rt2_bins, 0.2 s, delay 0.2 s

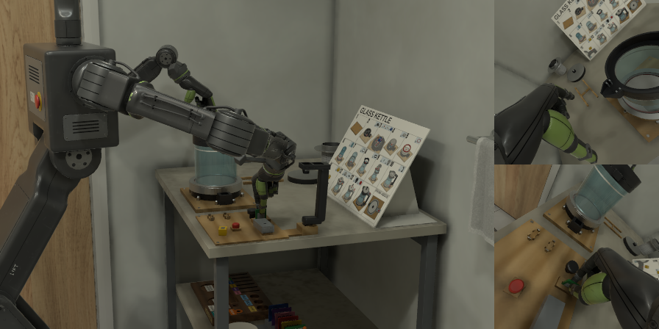R 479 -165 36, 0 1 -100, 19 98 1, 0, tips 15 40 124, 16 54 125, 6 44 66, -9 40 58, -21 40 53. L 497 279 215, -2 2 -100, -94 35 2, 72, tips 16 12 123, 15 -105 124, 6 -44 74, -10 -40 66, -21 -39 59. Base. Camera -412 -1797 623, 45 86 -24, 89 -46 0

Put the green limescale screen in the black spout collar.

0 128 144 151 128 128 128 255 129 128 128 128 128 128 128 129 128 127 129 127 128 128 128 128 128 128 128 128 128 65 128 128 128 128 128 128 128 128 128 128 128 128 128 128 128 128 128 128
